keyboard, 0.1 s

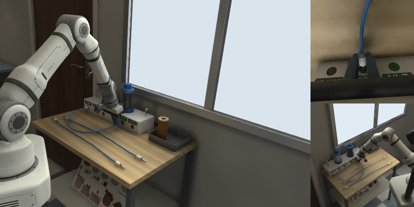R -158 578 1278, 21 94 26, -77 0 64, 14. Camera 616, 3 33 94, 100 -8 0

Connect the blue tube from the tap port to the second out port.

> x14
